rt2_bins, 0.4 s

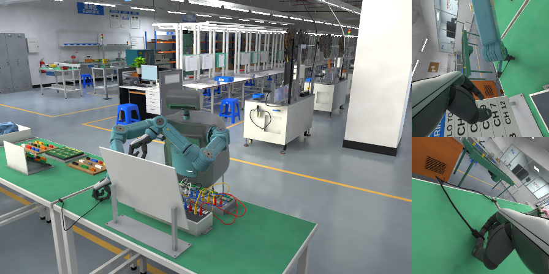R 649 -158 3, 0 1 -100, 59 -80 0, 0, tips 17 37 104, 19 57 107, 6 43 64. L 599 69 263, 50 29 -82, -51 86 0, 14, tips 15 -26 125, 15 -67 126, 6 -43 74. Base. Camera 1626 1200 832, -79 -55 -28, -58 82 1

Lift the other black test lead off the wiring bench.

0 96 138 136 127 128 163 255 128 128 128 128 128 128 128 129 127 128 128 128 128 128 128 218 128 128 128 128 128 128 128 128 128 128 128 128
